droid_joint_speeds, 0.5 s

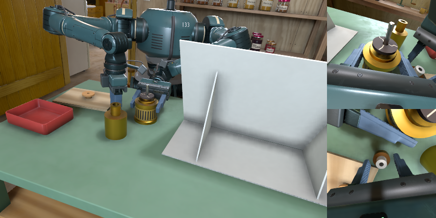R joints 102 47 -103 99 -83 85 -56, 476 -228 25, 0 -1 -100, 96 28 0, 57. L joints 97 -1 -118 101 9 -72 -64, 522 -132 52, 90 -36 -24, -37 -93 0, 74. Torso joints 262. Base. Camera 1154 -183 364, -88 15 -45, 13 99 9

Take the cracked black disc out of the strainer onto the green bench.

[0.24, -0.24, 0.18, -0.24, 0.24, 0.32, 0.02, 0.44, 0.00, 0.00, 0.00, 0.00, 0.00, 0.00, 0.00, 0.43, -0.001, 0.000, 0.000, 0.000]
